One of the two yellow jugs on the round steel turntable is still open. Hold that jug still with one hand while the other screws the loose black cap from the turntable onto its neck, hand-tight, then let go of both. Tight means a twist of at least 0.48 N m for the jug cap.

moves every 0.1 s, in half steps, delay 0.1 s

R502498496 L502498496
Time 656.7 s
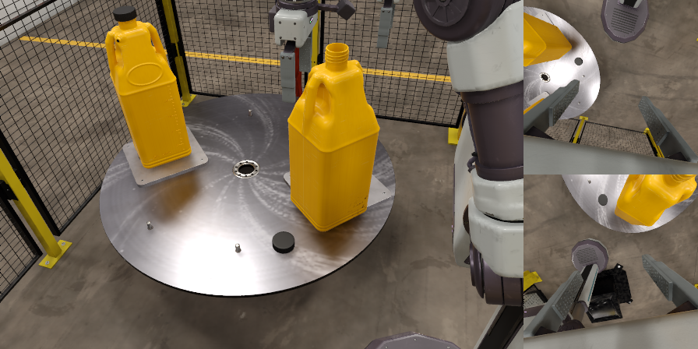C542 R568614497500600500532500595104e627546478 L510602424500600500468500405104e554540363

R499502510500498500500
R493510527500496500500e482496498
R486520555500492500500e470496503
R480530580502488500500 L500500498
R474534596502486500500
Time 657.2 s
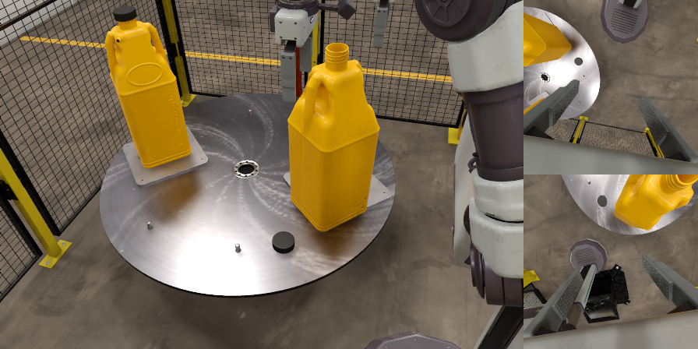C542 R566616504500600499529500596104e624546478 L510601424500600500468500405104e554540363

R474538602500486500500
R473536604502486500500
R476536602502486502500
R476536600502486502500
R476536600502484502500
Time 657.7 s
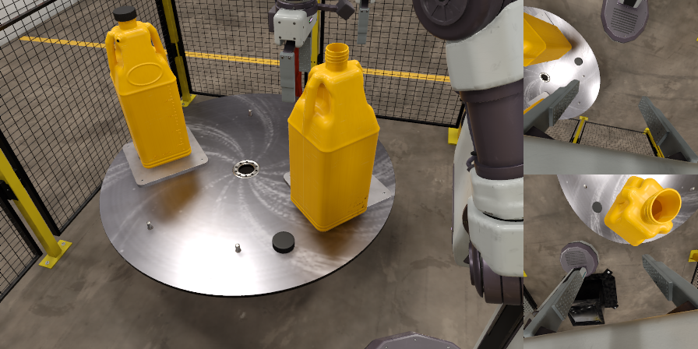C542 R560626529500600499517501599104e609550486 L510602424500600500468500405104e554540363

R474536602502484500500
R471538604502486500500
R474542602502486500500
R474548598504486500500
R480550582504486502500
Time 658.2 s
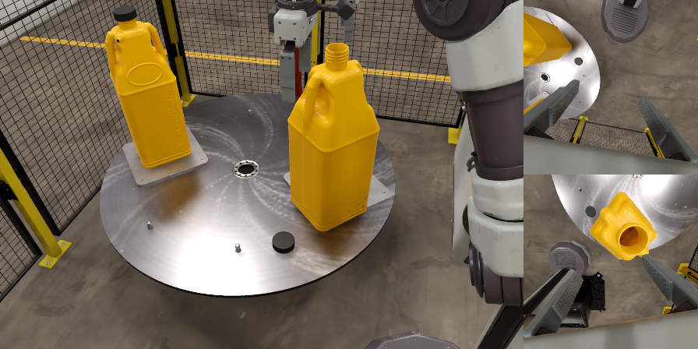C542 R553635554501600499505501600104e586562494 L510602424500600500468500405104e554540363

R486548563502488502500
R492534539502492502500
R496516516
hold
hold
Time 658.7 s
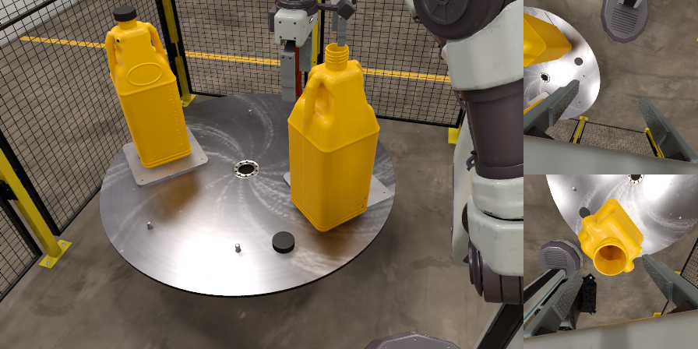C542 R550644567500600500498500600104e576577501 L510602425500600500468500405104e554539363

hold
hold
R502500498
R502498496
hold
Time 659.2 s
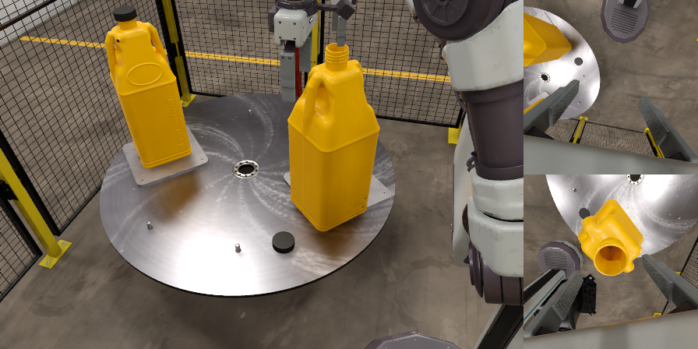C542 R550644566500600500498500600104e577577501 L510602424500600500468500405104e554539363

R503496492
hold
hold
hold
R502526496
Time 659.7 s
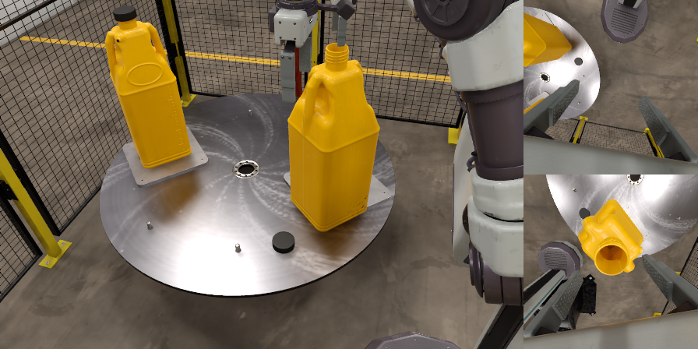C542 R550644566500600500498500600104e577576501 L510602424500600500468500405104e554539363

R502554498
R502572498
R502570500500500500500
R502558498
R502542496
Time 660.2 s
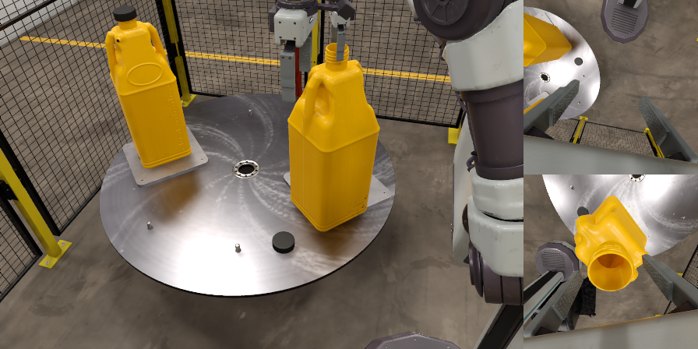C542 R550657567500600500498500600104e579580504 L510602424500600500468500405104e554539363

R500520496500500500500
hold
hold
R502498496500500500460
R502498496500500500460
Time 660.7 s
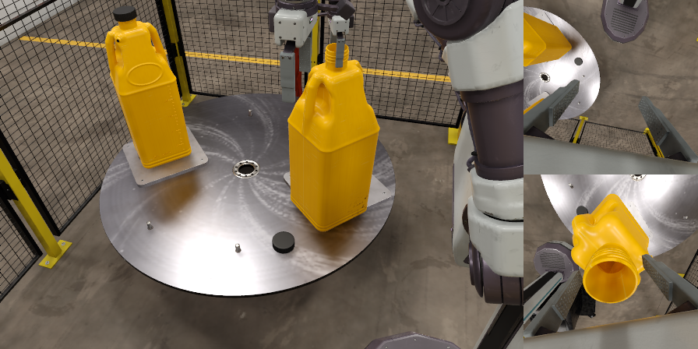C542 R550662567500600500498500600104e580582505 L510602424500600500468500405104e554539363

R502498496500500500460
R502496496502500500460
hold
hold
hold
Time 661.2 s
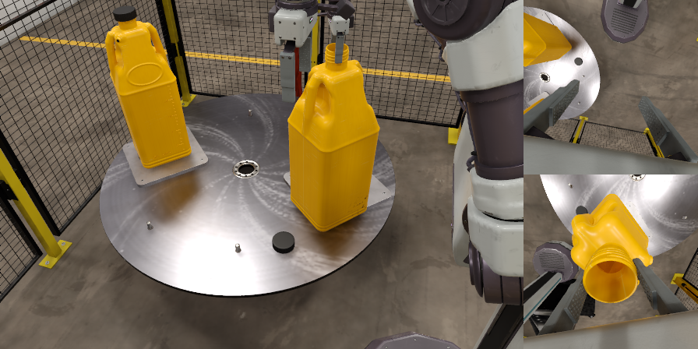C542 R550662566500600500498500600070e580582505 L510602424500600500468500405104e554539363

hold
hold
R502494496
R502490496
R502486496
R502480496
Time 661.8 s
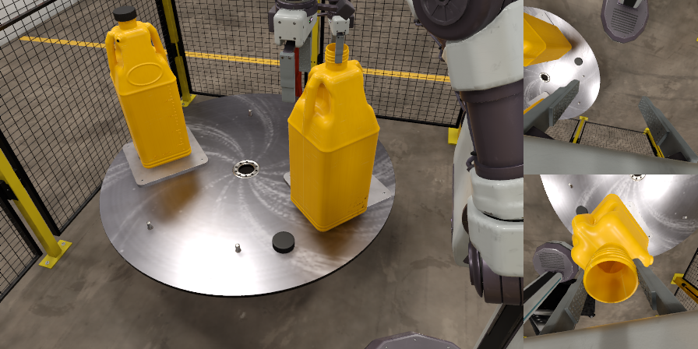C542 R550662567500600500498500600070e580582505 L510602425500600500468500405104e554540363

hold
hold
hold
hold
R503478492
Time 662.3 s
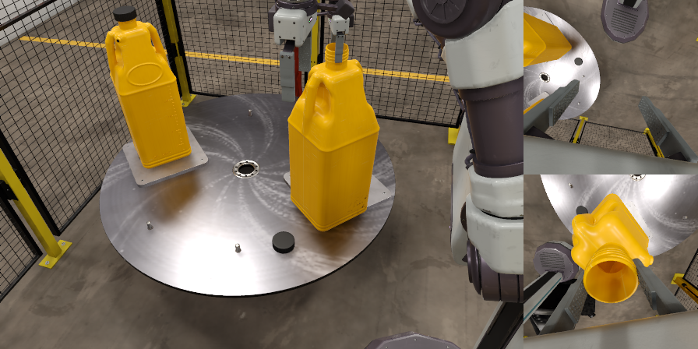C542 R550661567500600500498500600070e580581505 L510602425500600500468500405104e554539362

R503474492
R503474486
R502476480
R503480474
R503480470
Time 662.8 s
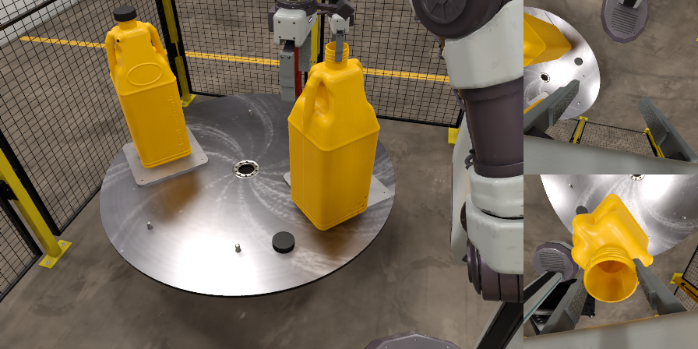C542 R550660566501600501498499600070e581580505 L510602425500600500468500405104e554539362

R503482466
R504472464
R505484466
R505476468
R505482472
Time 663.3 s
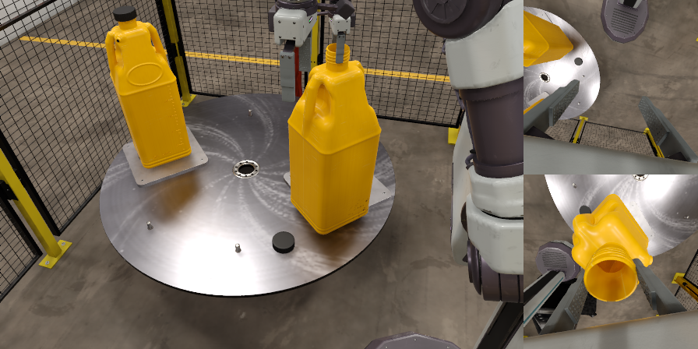C542 R550659560500600500498500600070e585575504 L510602425500600500468500405104e554539362

R502480478
R502492484
R503496490
R503496494
R504496496498500500500
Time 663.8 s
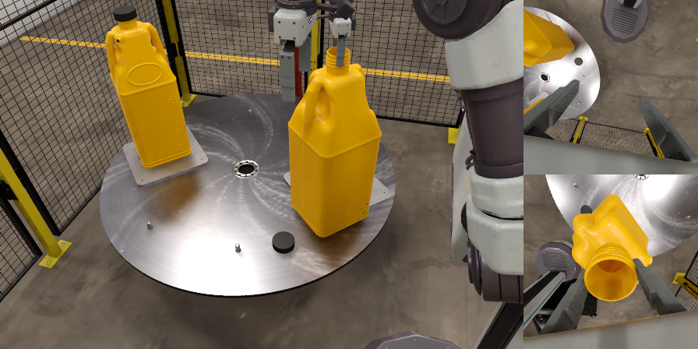C542 R550660557500600501498499600070e588574504 L510602425500600500468500405104e554539362

R504496496
R505494494
R505496492
R505508494500500500534
hold
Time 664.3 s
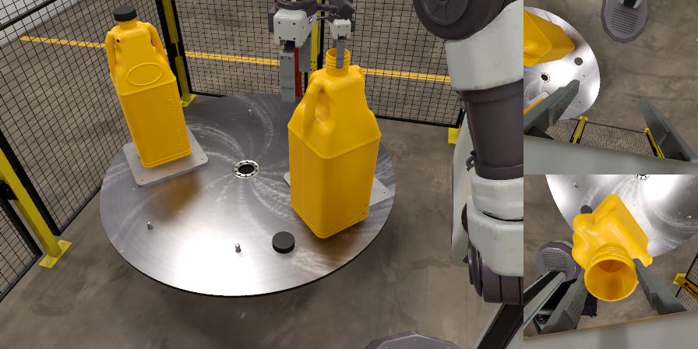C542 R550661557500600500498500600070e588575504 L510602424500600500468500405104e554539362

hold
hold
hold
R502498496
hold
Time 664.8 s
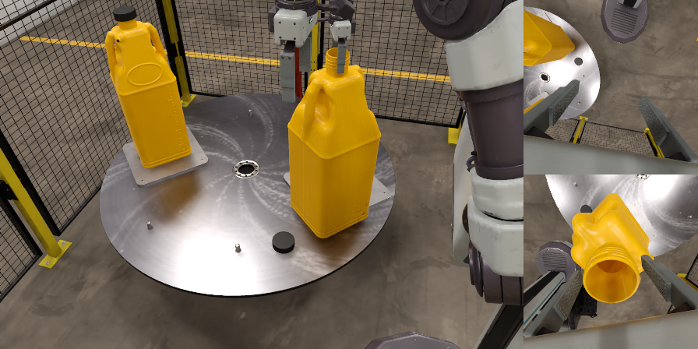C542 R550662557500600500498500600104e588576505 L510602425500600500468500405104e554540363

hold
hold
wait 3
R503496494
hold
hold
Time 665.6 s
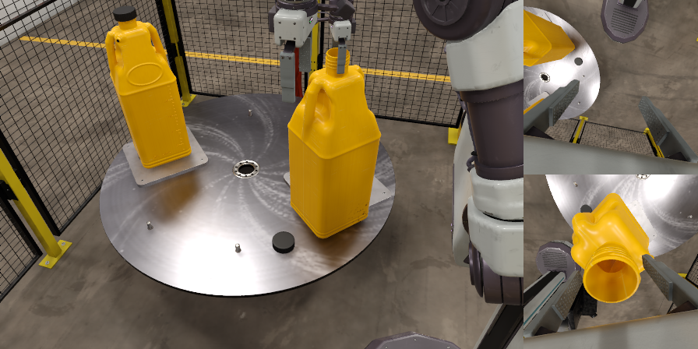C542 R550662557500600500498500600104e588576505 L510602424500600500468500405104e554540363

hold
R502478496
R502456496
R500434496
R500428496
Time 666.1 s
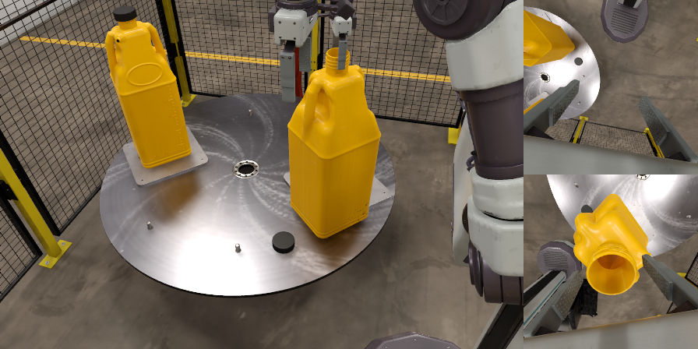C542 R550657557500600500498500600104e588574504 L510602425500600500468500405104e554539363

R499436494501494510500
R495452493504484521500
R491460491507478529500
R491458491509476531500
R487456489511476531500
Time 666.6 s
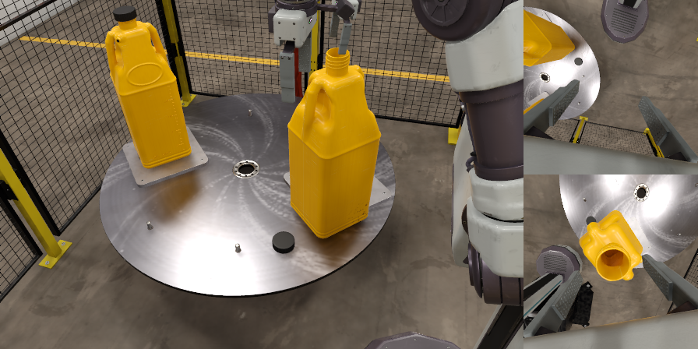C542 R548644556486599502488496599104e595568501 L510602424500600500468500405104e554539363

R483454488513476533500
R481456488515476534500
R483458488517478532500
R485460488519478532500
R485460486519480532500
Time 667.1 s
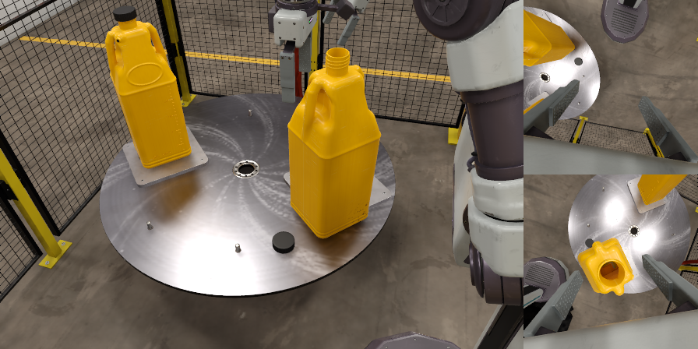C542 R544634555460591509472478593104e618567503 L510602424500600500468500405104e554540363

R483460486521482532500
R484462484523482530500e568536505
R482464484525484531500
R482466482527486529500
R480470482527488529500
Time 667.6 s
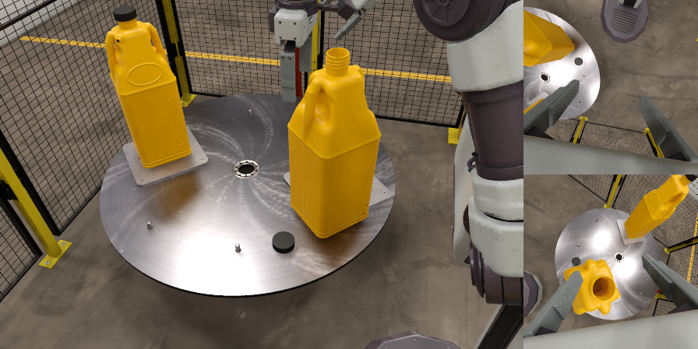C542 R540626552436575517467453582104e637576503 L510602424500600500468500405104e554540363

R478474480529490529500
R476480479529492529500
R474484475531496529500
R471492473531500527500
R467504469533502528500
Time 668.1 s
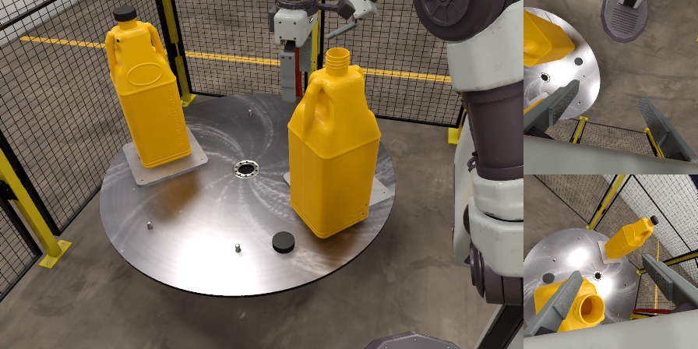C542 R534621548419552529477427565104e649590505 L510602424500600500468500405104e554540363

R460522462532508525500
R454542457530512525500
R452562455522518522500
R452582455514522520500
R456594457505524515500
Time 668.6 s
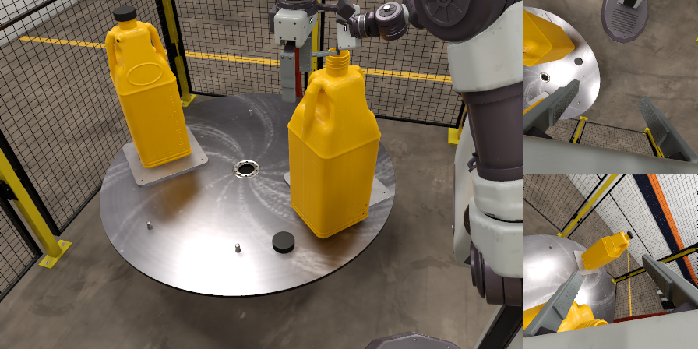C542 R523630539415526546498411546104e649602509 L510602424500600500468500405104e554540363

R458602460499524510500
R461606464491524507500
R463612466487524505500
R467612471484526502500
R469614471480526502500
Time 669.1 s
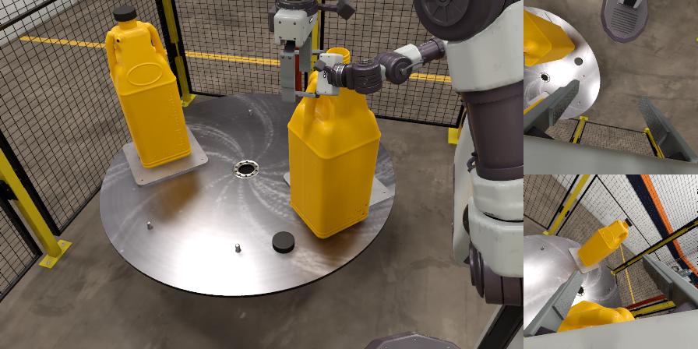C542 R513656530424523561513414549104e630625517 L510602424500600500468500405104e554540363

R471616473476526502500
R472622475472526499500
R474618479470528497500
R474612479470528497500
R478606480468528497500
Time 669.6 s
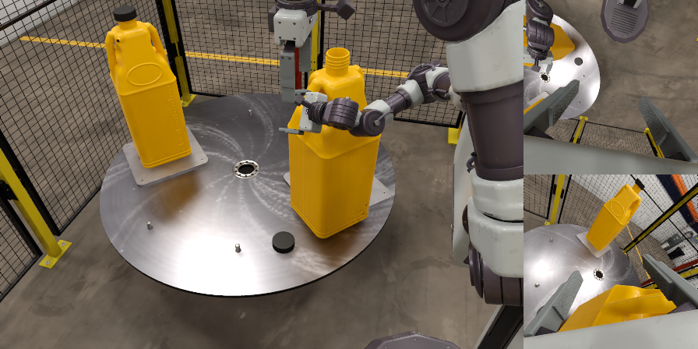C542 R505685525439539568524427564104e608656512 L510602424500600500468500405104e554540363

R482600482468526495500
R487594485467526493500
R489590487467524491500
R491584489467524491500
R495578489465524490500
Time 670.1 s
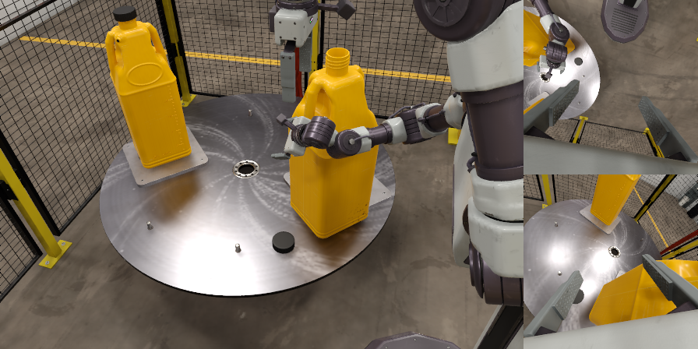C542 R501709521456561566536444575104e599680495 L510602424500600500468500405104e554540363

R495572489465522488500
R497566492465520488500
R499560492465518486500
R501552492465518486500
R501548492465518484500
